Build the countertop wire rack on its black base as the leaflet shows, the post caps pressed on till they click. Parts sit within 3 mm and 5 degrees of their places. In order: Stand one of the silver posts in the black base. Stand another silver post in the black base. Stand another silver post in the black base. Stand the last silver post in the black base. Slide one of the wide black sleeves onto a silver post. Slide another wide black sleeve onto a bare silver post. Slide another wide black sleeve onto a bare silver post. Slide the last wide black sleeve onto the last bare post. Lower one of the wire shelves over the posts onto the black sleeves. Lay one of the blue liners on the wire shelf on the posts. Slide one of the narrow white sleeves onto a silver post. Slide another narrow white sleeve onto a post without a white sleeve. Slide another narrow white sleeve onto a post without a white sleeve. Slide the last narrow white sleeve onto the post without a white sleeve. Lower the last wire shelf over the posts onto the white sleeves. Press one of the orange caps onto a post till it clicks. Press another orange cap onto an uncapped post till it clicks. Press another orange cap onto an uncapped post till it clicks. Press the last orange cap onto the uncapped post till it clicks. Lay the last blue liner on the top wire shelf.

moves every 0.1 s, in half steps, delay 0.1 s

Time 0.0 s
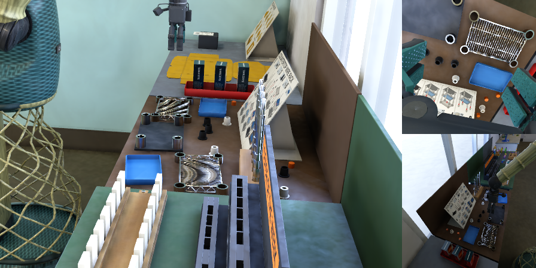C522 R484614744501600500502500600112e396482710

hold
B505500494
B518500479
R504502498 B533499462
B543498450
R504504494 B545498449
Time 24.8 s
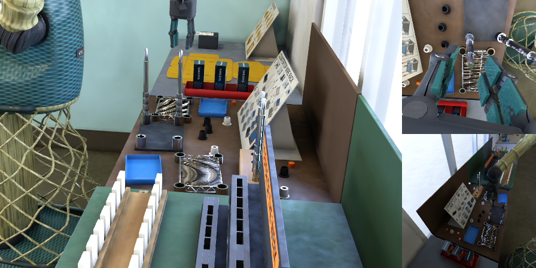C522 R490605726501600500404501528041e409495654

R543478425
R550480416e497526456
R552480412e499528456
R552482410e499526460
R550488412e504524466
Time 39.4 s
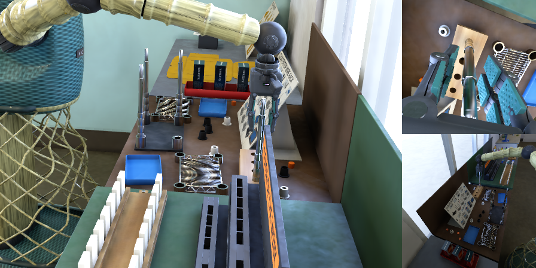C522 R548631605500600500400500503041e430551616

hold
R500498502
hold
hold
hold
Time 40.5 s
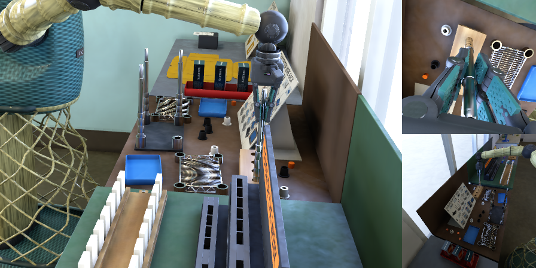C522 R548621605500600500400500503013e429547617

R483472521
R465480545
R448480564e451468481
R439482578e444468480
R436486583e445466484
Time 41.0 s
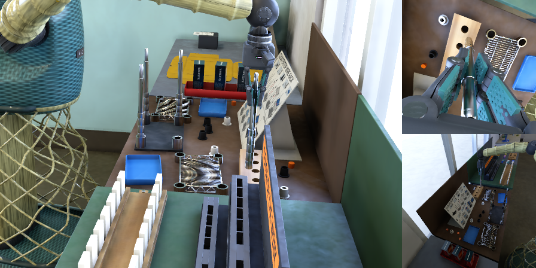C522 R541615614500600500400501503013e421540615

R434488585e449468485
R432490585
R430492585
R430496585
R432496583
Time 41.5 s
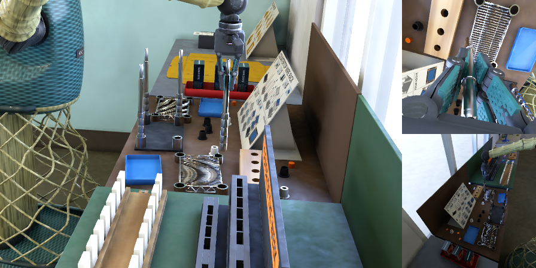C522 R520612639501600500400501503013e405529612

R432496583e466482496
R430498583e468484496
R432500583e472480500
R432500585e476478506
R437502580e482480507
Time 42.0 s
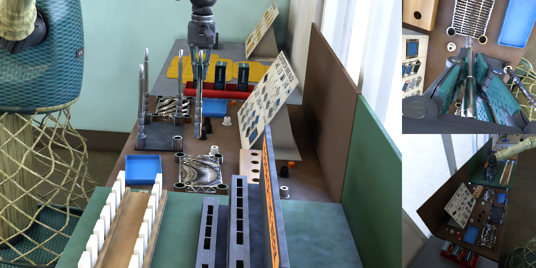C522 R502612661501600500400501503013e396523612

R445504568e486484507
R457508551
R472510534
R487508519
R495504508
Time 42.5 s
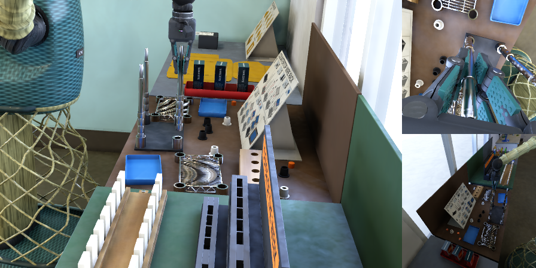C522 R490614675500600500400500503013e394520613

hold
hold
hold
R502512502
R500524502
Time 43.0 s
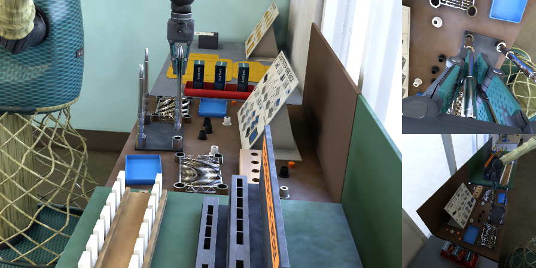C522 R490616676500600500400500503013e394521613

R500526502
R500522502
R498518502
R498518500
R500524500e510512493
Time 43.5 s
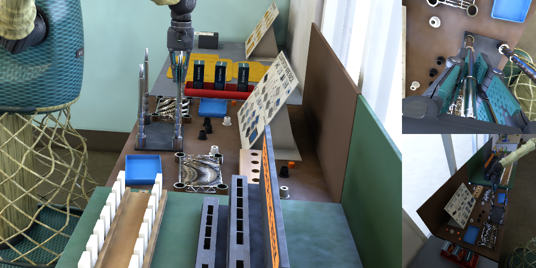C522 R490622676500600500400500503013e397522613

R500532500
R500532500
R500526502
R500518502
R500512502
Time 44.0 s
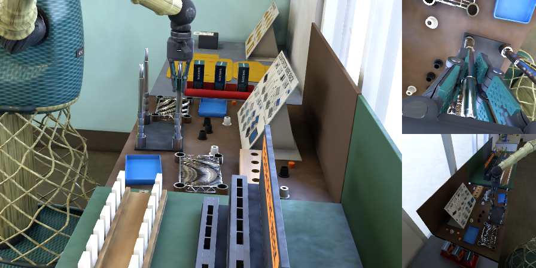C522 R490630676500600500400500503013e400524613

R500506502
hold
hold
R500506500500500500528
hold
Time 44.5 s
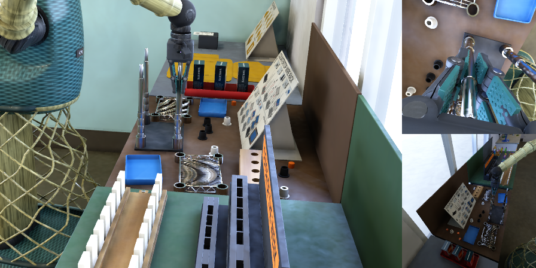C522 R490630676500600500400500503013e400524613

hold
hold
hold
hold
R500488502
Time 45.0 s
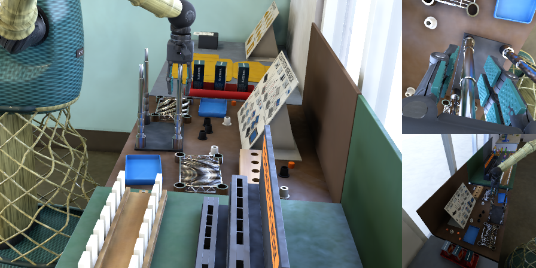C522 R490631676500600500400500503041e400524613

R500474500
R498450500e480492497
R498428502e472486498
R500410500e470478504
R500402502e470474508
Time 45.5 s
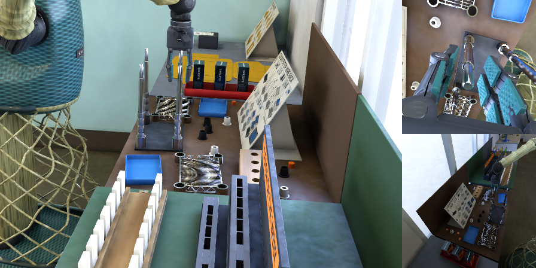C522 R490618676501600500400501503041e396522613

R500406502
R500420502
R502438502
R502458500
R500478500
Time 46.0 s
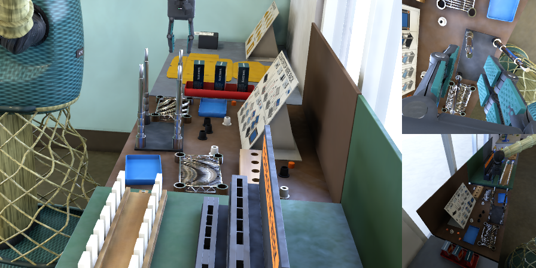C522 R490596676501600500400501503041e389516615

hold
hold
hold
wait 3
B500500505
B500500519
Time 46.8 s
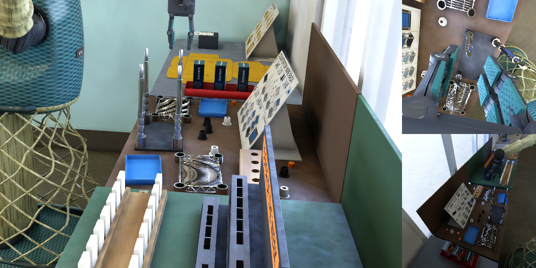C522 R490595676500600500400500503041e389515616

R502498504 B500500536
B500500546
B500500545
B500500532
B501500514
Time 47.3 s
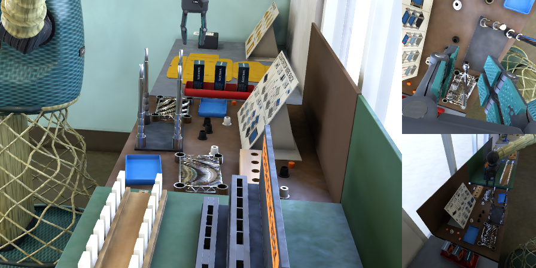C522 R501595698500600500401500489041e410514624

R496500496
R498500496
hold
hold
hold
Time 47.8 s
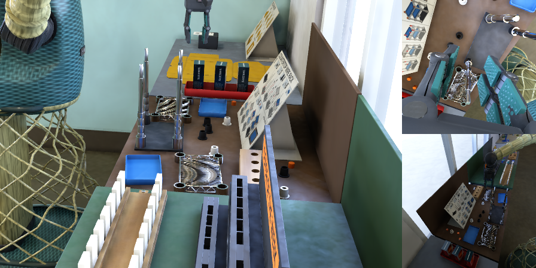C522 R502595699500600500401500487041e411515624

hold
hold
R500510502e500510500
R500526502e500526500
R500540500e500540500
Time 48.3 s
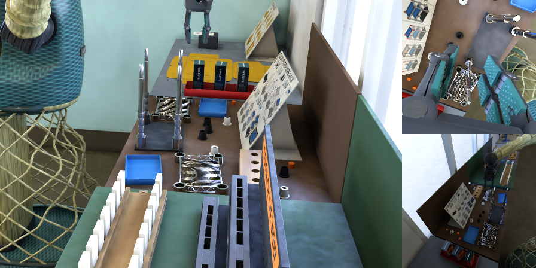C522 R502596699500600500401500487041e411517624

R500548500e502544500
R500550500e502544500
R500546502e500542500
R500542502e500542500
R498540502e500542500
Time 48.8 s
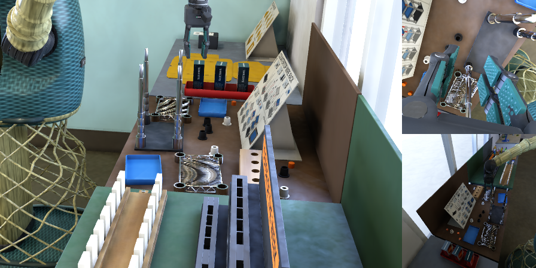C522 R502609699500600500401500487041e411529624

R498538500e500542500
R500530500e498540500
R500516502e498526500
R500504502
hold
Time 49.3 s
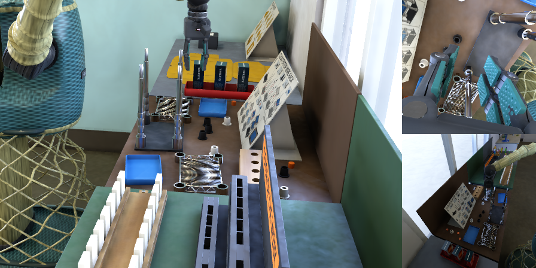C522 R502617699500600500401500487041e411537624

hold
hold
R506494500
R514494501500500500505
R524516502502500500500
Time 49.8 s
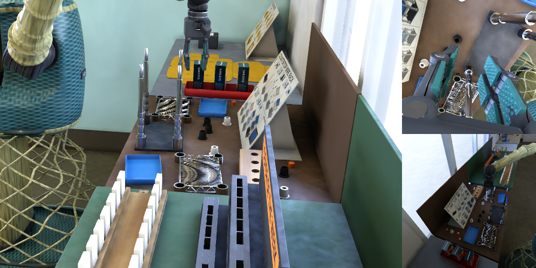C522 R503616699500600500401500487041e411537624

R532546500506498502500
R530578500516496503500
R520596501524494504500e529572456
R512602499530492504500
R508606499532492504500
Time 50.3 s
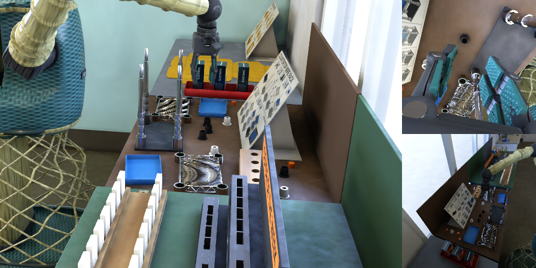C522 R509634699497599514401499484046e420551618

R508604501532494504500
R508600503530494506500e521592456
R506590502524494504500
R504576502518496503500
R502554502510498501500
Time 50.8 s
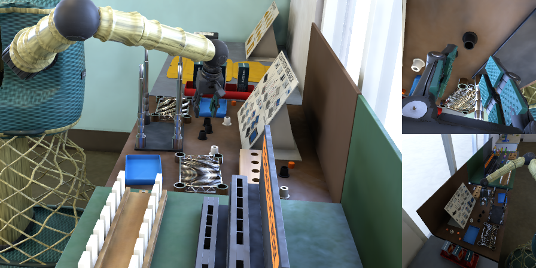C522 R512659699491593537402500478046e425569609

R500534502
hold
R498504502
hold
R500500500
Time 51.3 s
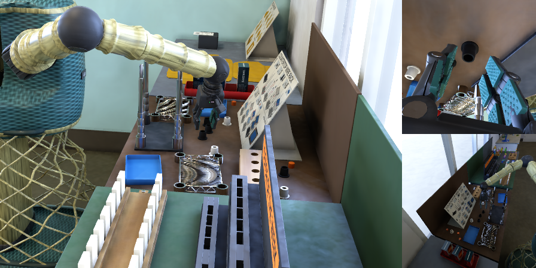C522 R512668699490591541403500477046e427574608

R500500500
R500512502
R502528504
R502540504
R500544502
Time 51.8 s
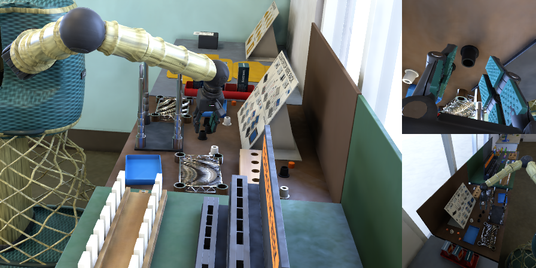C522 R512673699490591541403500477046e429576609

R498534500
R500522500
R500510502
hold
hold
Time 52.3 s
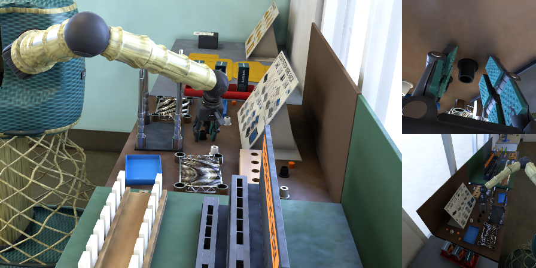C522 R512679699490591541403500477046e431578609

R500498500500500500472
R500500500
Re498508494
hold
hold
hold
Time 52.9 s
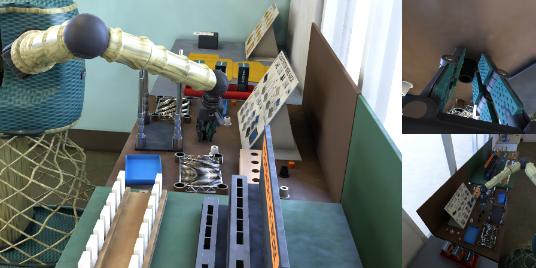C522 R512679699490591541403500477023e431579609

R500490502500500500492
R500474502
R498450504
R497426510
R495408516
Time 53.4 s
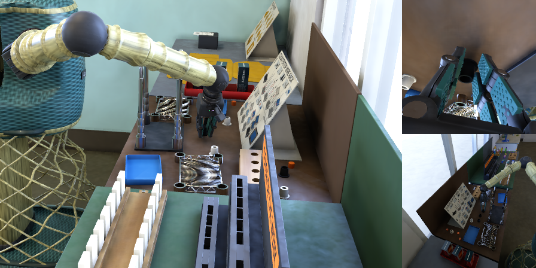C522 R512671700490591541403500477023e428574609

R492402523e480464505
R492400527e482464507
R492400529e485462511
R492400529e487462513
R490400529e487462513
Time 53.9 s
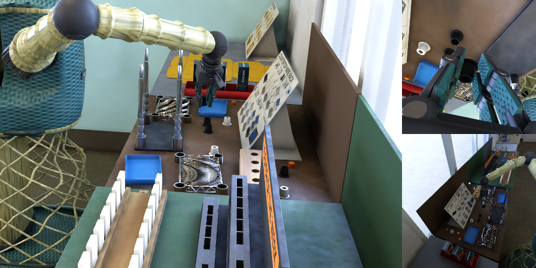C522 R510644706491591541403500477023e423564611

R488400529e485460515
R486402531e485460517
R482404533e485462517
R478404536e485462517
R468410536e481464513
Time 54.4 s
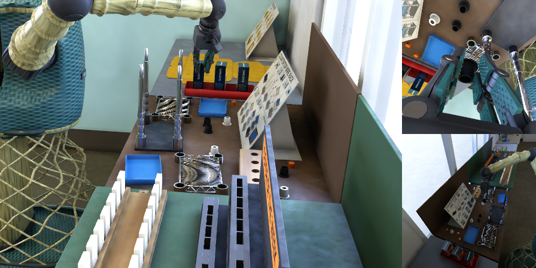C522 R506616714491591541403500477023e418552616

R457416539e477464512
R447436540e474470508
R440462538e474480502
R450486526
R467504510
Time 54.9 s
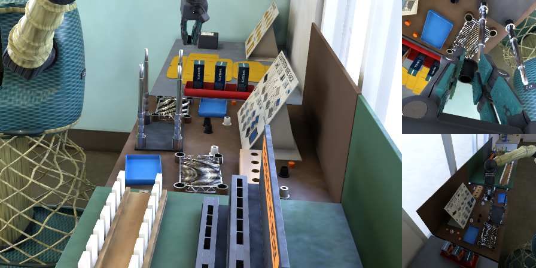C522 R493599725491591541403500477023e412545617

R484512503
hold
hold
hold
R502510494
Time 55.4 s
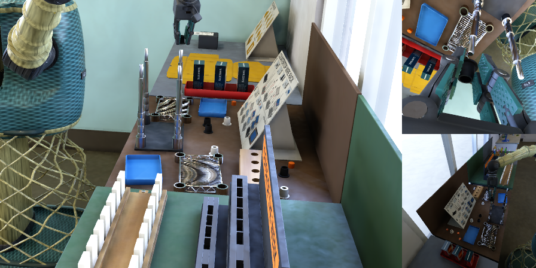C522 R490601725490591541403500477023e411546616

R503520488
R501522490
R500522496
R500522502
R500526502
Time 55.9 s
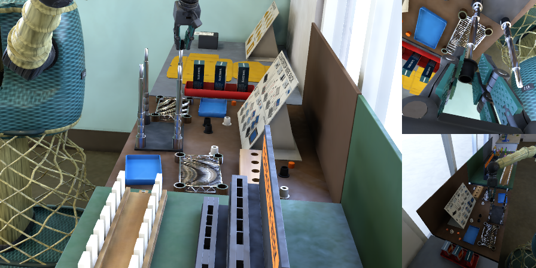C522 R490606723490591541403500477023e411548615

R500538500
R500546500
R500540500
R500532502
R498532502
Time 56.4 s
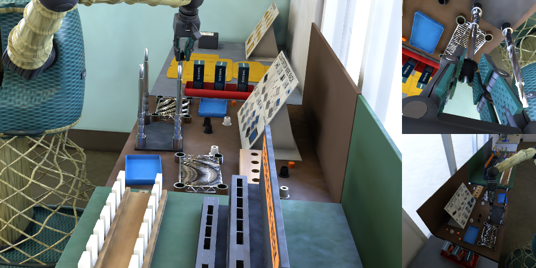C522 R490616723490591541403500477023e413551614

R498538502e510516493
R500554500
R500570500
R500578500
R500574502
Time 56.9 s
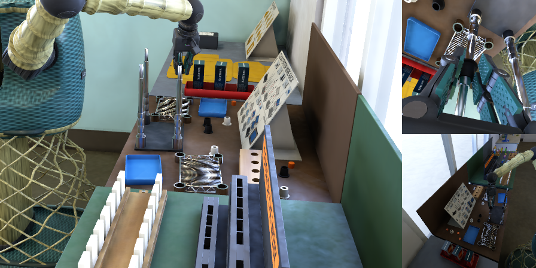C522 R490631723490591541403500477023e417556613

R500562500
R500548500
R498534500e510516495
R498522502
R500510500
